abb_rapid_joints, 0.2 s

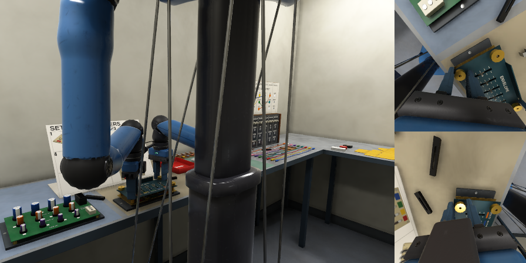R joints -13 -10 112 0 -102 87, 364 -151 55, 0 0 -100, -96 -28 0, 30. L joints -44 -13 114 0 -101 -87, 278 23 55, 0 -1 -100, 76 -65 1, 30. Torso joints 798. Base. Camera -479 417 408, 73 -67 -15, -67 -74 2
T_ROB_R: MoveAbsJ [-12.9,-10.1,112.2,-0.2,-102.0,86.7], vmax, fine, tool0;
T_ROB_R: g_MoveTo 30.2;
T_ROB_L: MoveAbsJ [-44.0,-12.7,114.4,0.2,-101.3,-86.6], vmax, fine, tool0;
T_ROB_L: g_MoveTo 30.2;
Set_torso [797.9];
Set_base [0.0,0.0,0.0];

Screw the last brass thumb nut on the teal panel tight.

T_ROB_R: MoveAbsJ [-12.9,-10.1,112.2,-0.1,-101.9,59.6], vmax, fine, tool0;
T_ROB_L: MoveAbsJ [-43.9,-12.5,114.1,0.3,-101.7,-59.2], vmax, fine, tool0;
Set_base [0.0,-0.1,0.0];
